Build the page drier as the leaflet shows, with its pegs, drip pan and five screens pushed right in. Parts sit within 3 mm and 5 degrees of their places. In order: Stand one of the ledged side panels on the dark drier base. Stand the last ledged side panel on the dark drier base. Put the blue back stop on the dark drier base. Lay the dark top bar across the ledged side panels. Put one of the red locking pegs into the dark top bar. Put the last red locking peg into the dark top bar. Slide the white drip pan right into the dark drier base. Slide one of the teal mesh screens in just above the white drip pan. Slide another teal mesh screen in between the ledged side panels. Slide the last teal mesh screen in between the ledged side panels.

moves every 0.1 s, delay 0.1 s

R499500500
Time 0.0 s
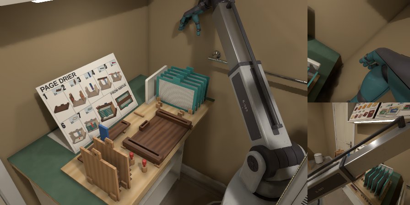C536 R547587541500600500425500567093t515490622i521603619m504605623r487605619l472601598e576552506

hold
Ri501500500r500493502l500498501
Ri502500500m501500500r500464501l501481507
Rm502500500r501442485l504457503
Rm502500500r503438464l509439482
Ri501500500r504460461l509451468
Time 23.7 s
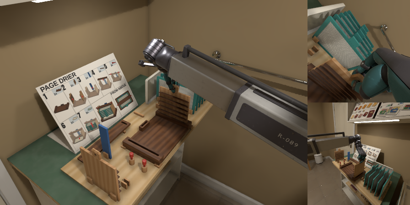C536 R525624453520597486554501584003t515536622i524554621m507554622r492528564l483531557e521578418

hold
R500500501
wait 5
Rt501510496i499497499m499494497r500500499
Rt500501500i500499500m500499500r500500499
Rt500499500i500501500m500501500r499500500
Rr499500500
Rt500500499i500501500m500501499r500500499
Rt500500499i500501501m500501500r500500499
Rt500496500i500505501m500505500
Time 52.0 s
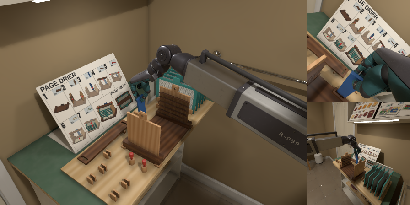C536 R489624434501600498410501544004t514539621i523559622m506556622r492528565l483532556e533577409

hold
R501501500
R501499500
R501498500t502510496i499496499
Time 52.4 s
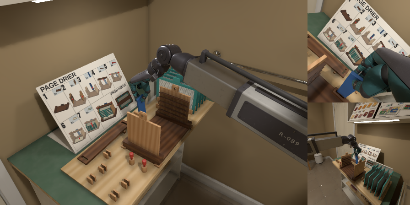C536 R489624433501600498410502544004t514539621i523559622m506556622r492528565l483532556e533577409

R501497500501500501500
hold
hold
hold
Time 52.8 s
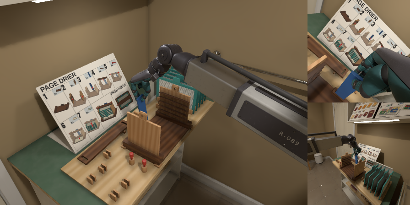C536 R489623433500600499410500544004t515539621i523559622m506556623r492528565l483532556e533577408

hold
R500499501
R500499501500499500500
R500499501501498501500
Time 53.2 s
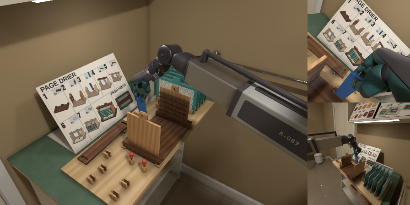C536 R489622433500600499410500543004t515539621i523559622m506556623r492528565l483532556e533577408

R500499501501498501500
R500499500501498501500
hold
R500500501
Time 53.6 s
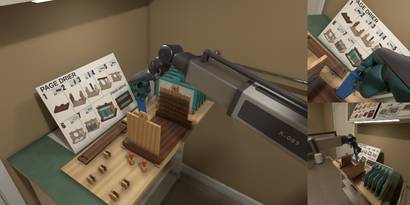C536 R489622433499600501409499541004t515539621i523559622m506556623r492528565l483532556e534577408

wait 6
R500501501
hold
R500501502
R499501502
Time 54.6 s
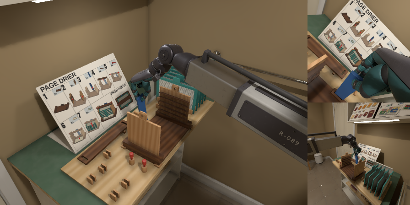C536 R489622434499600501409499541004t515539621i523559622m506556623r492528565l483532556e534577408

R499503501
R499504501
R500503501499500499500
hold
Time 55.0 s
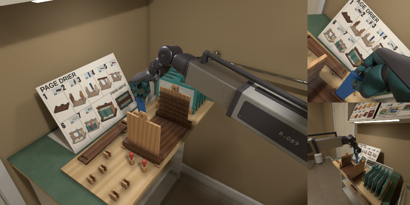C536 R488624434499600500409499541004t515539621i523559622m506556623r492528565l483532556e533578409

hold
R500500501
R501501501500499502500
R502501501499498503500
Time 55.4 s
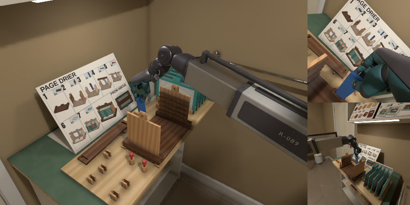C536 R488624434499600500408499540004t515539621i523559622m506556623r492528565l483532556e534578409

R504501502497499503500
R504501505496500502500
R504501506496500502500
R503501506496500503500
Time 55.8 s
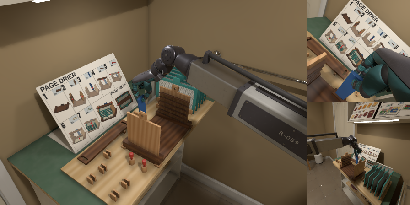C536 R490624435496600496408498539004t515539621i523559622m506556623r492528565l483532556e536579411

R504501506496500503500
R504501506497500502500
R504501506497500502500
R503500506496500503500
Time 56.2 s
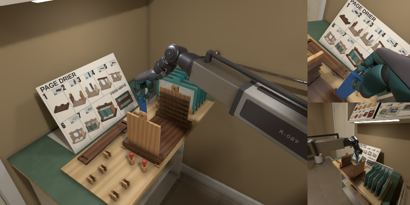C536 R491625437492599491408496539004t515539621i523559622m506556623r492528565l483532556e538580415

R504500506496500503500
R504501506496500502500
R502503504
R500504502
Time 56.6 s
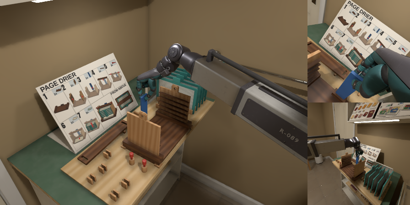C536 R492625439489598485408495540004t515539621i523559622m506556623r492528565l483532556e541581419

R500505501t502509497i499494499
R500506501
R500506501
R500506501t502511496i500494498m500493497
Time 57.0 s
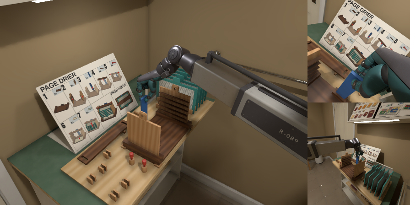C536 R492628439489598485408495540004t515538622i522558622m506556622r492528565l483532556e541583420

R501506501
R501505501
R500503501
hold
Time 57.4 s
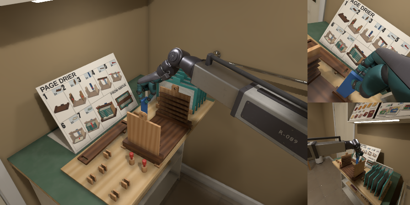C536 R493629439489598485408495540004t516538622i523558622m507556622r492528565l483532556e541585420

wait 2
Rt500506498i499497499m500497498r500500499
Rt500499500i499500500m499500500r500501500
Ri500501500m500501500r499500500
R500501500t500499500r500500499
Rt500499500i501501500m500501500r500500499
Rt500499500i500502500m500502500r501500500
Rt500494500i500505500m500506500r500500501l500500501
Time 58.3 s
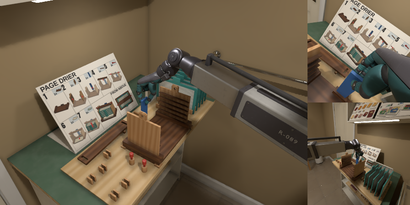C536 R493630439489598485408495540007t516536622i523560622m507557623r492529565l483532556e541585419

Ri500507501m500507500r500501507l500499505
Rl500499508
Rr499501504l499500506
R499493500t500498500i500503500m500503500r499501503l500500505
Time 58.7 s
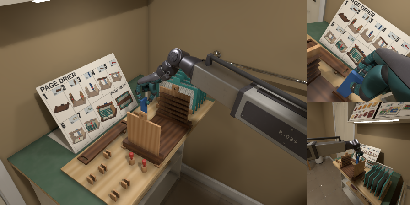C536 R493630439489598485408495540019t515531622i524566623m506564623r492529570l483531561e541585419

R497480499501501499500i500501500m500502500r499501503
R485475492503502496500t500496500i500503500m500504500r500501503l500501502
R466481480505504493500t500493500i500506500m500506500r500501503l500501502
R448495477508506491500t500496500i500504500m500504500r500501503l500501502
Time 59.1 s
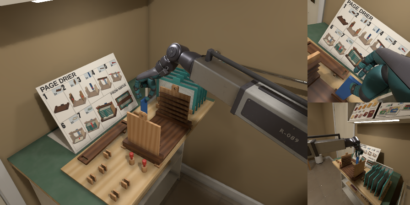C536 R490623438491599487409497541024t515529622i524569623m506567623r491530574l482531565e538579417

R437511483510507491500t500494500i500506500m500505500l500501505
R435526487511506492500t500498500i500502500m500502500r500500502
R440537483512506493500t500495500i500505500m500505500l500501502
R453546475513505494500t500493500i500507500m500507500l500500502
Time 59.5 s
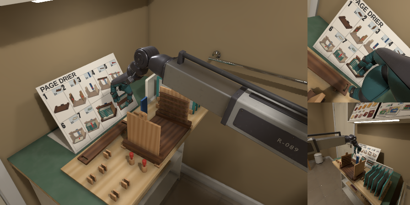C536 R467626430503600500413502549036t515523622i524575623m506573623r491531578l482532569e512579405

R469552468512504495500t500490500i500510500m500510500l500500501
R483552471510503496500t500489500i500510500m500510500
R492547481507502498500i500506500
R497541492504501499500i500502500
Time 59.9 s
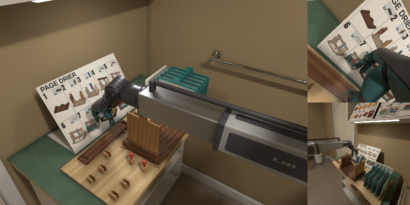C536 R453646419511598516416501555055t515514622i524585623m507582623r491531579l482532570e495596388

R500537499i500499500
R500527501
R501512501
hold
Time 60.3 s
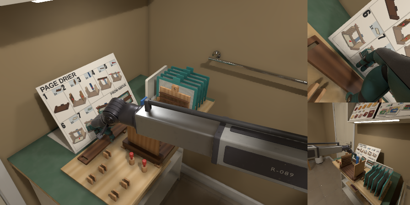C536 R452662417513597519417500555061t515509622i524586623m507586623r491531579l482532570e493610384

hold
R500500501
R500502501
R500504501
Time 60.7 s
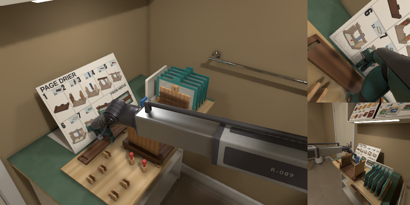C536 R452662417512597519417500555061t515509622i524586623m507586623r491531579l482532570e493611384

R501505501
R501505501
R501505501
R500506501
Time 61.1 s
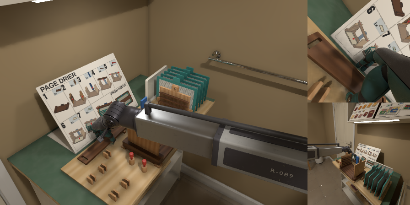C536 R452664417512597519417500555061t515509622i524586623m507586623r491531579l482532570e493612384

R500505501
hold
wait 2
Rt500503500i500497500m500497500
Rt500505500i500495500m500495500
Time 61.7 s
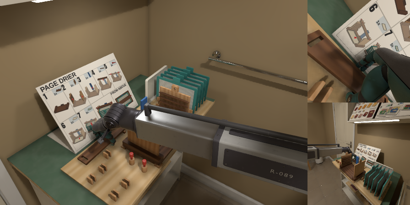C536 R452666417512597519417500555061t515509622i524586623m507586623r491531579l482532570e493614384

Ri500495500
Ri500495500m500495500
Ri500495500m500495500
Rt500501500i500495500m500495500
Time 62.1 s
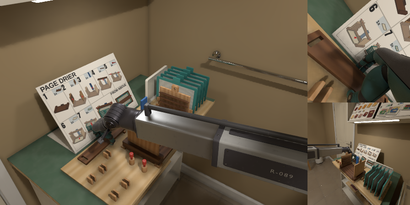C536 R452666417512597519417500555051t515514622i524580623m507580623r491531579l482532570e493614384

Rt500502500i500495500m500495500
Rt500499500i500495500m499500500
Rt500503500i500499500m500499500r500500499
Rt501511499i500497500m500496499r500499497l501500498
Rt501519496i499493499m500491498r500499496l501499496
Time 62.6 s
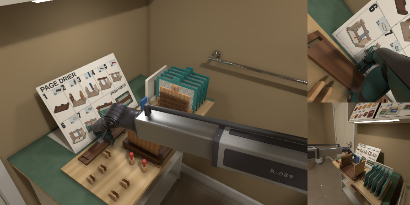C536 R452666417512597519417500555047t515514622i524576623m506577623r491531578l482532570e493614384

Rt501519496i499492499r500499496l502499496
Rt501519496i499489499m500489498r500499496l502499496
R500492501m500488497r500499496l502500496
R500476501r500499496l501499496
R501461501m499489497r500499496l501499496
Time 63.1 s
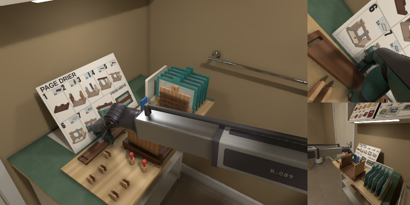C536 R452664417513597519417500555045t515516622i524576623m507576623r492530573l484531564e493610384

R501453501t501519496r500499496l500499496
R500451501
R500451501r500499496
R500451501r500499496l500501499
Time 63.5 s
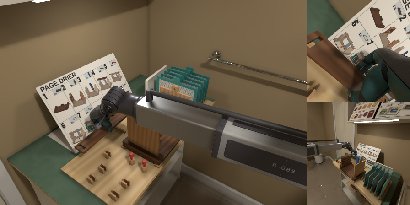C536 R452644417512597519417500555045t515516622i524576623m506576623r492529569l484530559e494593384

R500452501
R500452501r500500496l500501499
R500452501
R500453501
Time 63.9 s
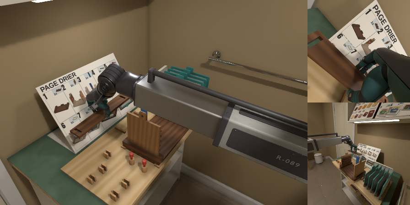C536 R452624417512597519417500555045t515516622i524576623m506576623r492528566l483531557e493576384

R500457501
R500466502
R501482502
hold
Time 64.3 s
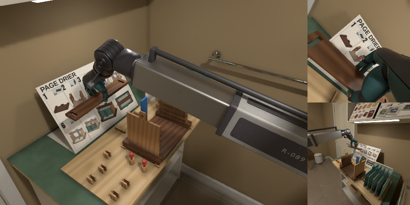C536 R452609417512597519417500555045t515516622i524576623m506576623r492528565l483531557e493565384

hold
hold
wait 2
B497496500
B493489500
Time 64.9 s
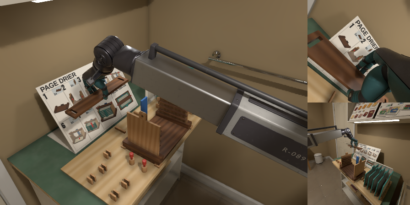C536 R452608417512597519417500555045t515516622i524576623m506576623r492528565l483531557e493564385

B491487500
hold
hold
R496502499
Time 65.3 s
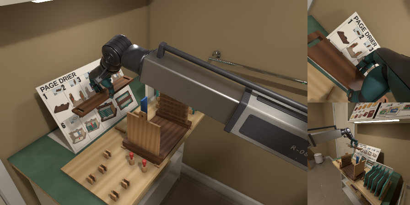C536 R458608419512597519417499555045t515516622i524576623m506576623r492528565l483531557e498564386

hold
hold
hold
hold
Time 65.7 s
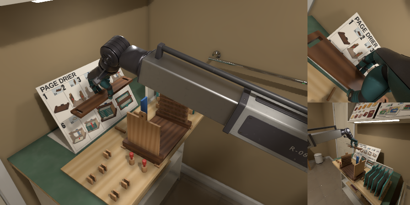C536 R456608418512597519417500555045t515516622i524576623m506576623r492528565l483531557e497564386

hold
R500486501
R500472501
R501465501
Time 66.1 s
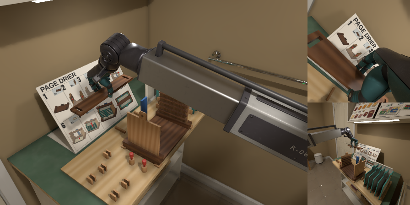C536 R456603418512597519417500555045t515516622i524576623m506576623r492528565l483531557e497560386

R503467501
R514480504499500501500
R529494507498499501500
R546508510498499501500
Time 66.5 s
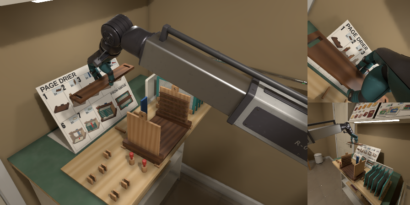C536 R462594419511598518416500555045t515516622i524576623m506576623r492528565l483531557e503552387

R556515512498500501500
R562519513498501500500
R562519512498501500500
R561519512498501500500
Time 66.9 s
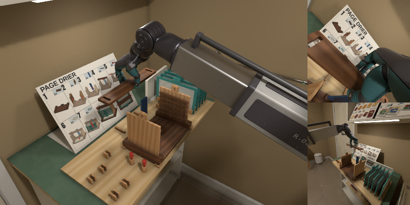C536 R486601424510598516417500555045t515516622i524576623m506576623r492528565l483531557e526559390

R559520511498501500500
R549522509
R535521506
R518514503500500499500
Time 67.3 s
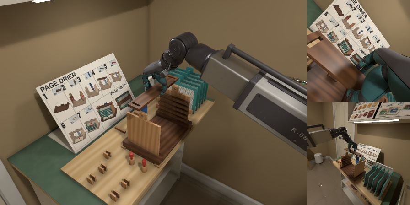C536 R506610427510599514417500556045t515516622i524576623m506576623r492528565l483531557e545567392

hold
R500500501
R500499501500500499500
R500500501
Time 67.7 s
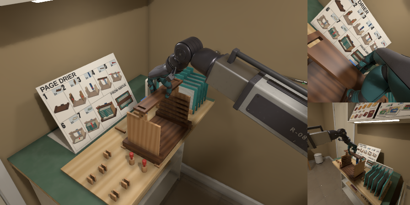C536 R508612427510598514417501556045t515516622i524576623m506576623r492528565l483531557e546568392

R500502501
R500504501
R500505502
R500505502
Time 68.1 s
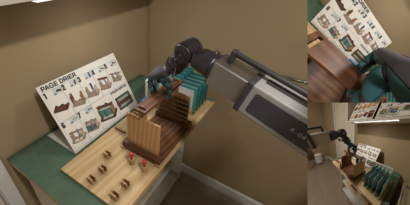C536 R508613427511598514417501556045t515516622i524576623m506576623r492528565l483531557e546569392

R500505501
R501506501
R500506501
R500505501
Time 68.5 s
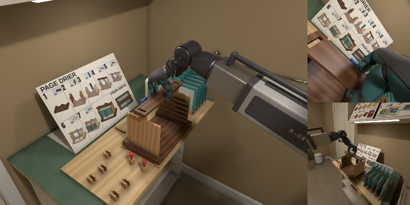C536 R508615428511598514417501556045t515516622i524576623m506576623r492528565l483531557e546571392

R500505501
R500505501
R500506501
R500505501
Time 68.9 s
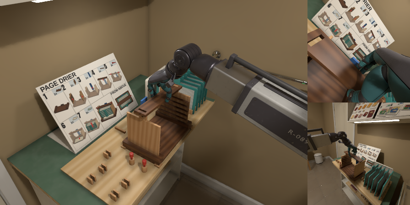C536 R508618428511598514417501556045t515516622i524576623m506576623r492528565l483531557e546573392

R500505501
R500506501
R500507501
R500499501
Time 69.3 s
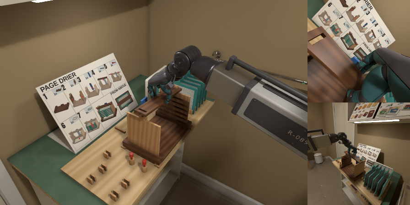C536 R508619428511598515417501556045t515516622i524575623m506576623r492528565l483531557e546574392

hold
hold
Rm500490498r500501498
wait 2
R499495500502500498500
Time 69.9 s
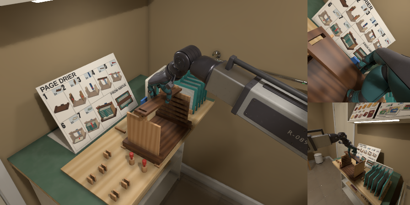C536 R508619428511598514417501556045t515516622i524575623m506576623r492529565l483531557e546574392

R499490499505500497500
R498487498506500496500
R498488497505500496500
R499492499503500497500
